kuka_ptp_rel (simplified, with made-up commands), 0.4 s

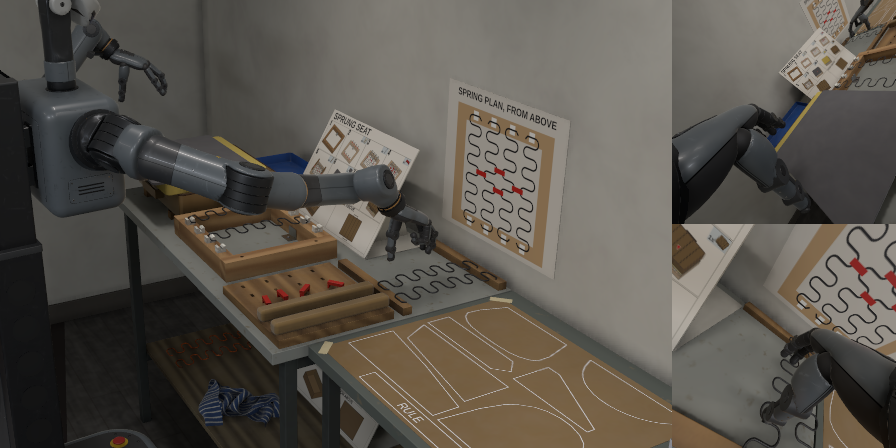R joints 49 69 -60 81 59 -43 39, 698 -402 64, 2 0 -100, 100 -7 2, 79, tips 16 -1 124, 28 95 125, 6 94 125, -13 40 67. L joints -5 54 48 117 88 -95 -22, 431 489 277, 16 -7 -98, -86 49 -18, 96, tips 17 13 122, 29 -106 123, 6 -107 125, -18 -107 121. Torso joints 643. Base. Camera -582 -1996 960, 52 77 -38, 83 -56 1

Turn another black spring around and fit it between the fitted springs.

R: PTP_REL {A1 4.61, A2 -7.32, A3 -0.26, A4 -15.87, A5 7.95, A6 1.15, A7 -12.70}
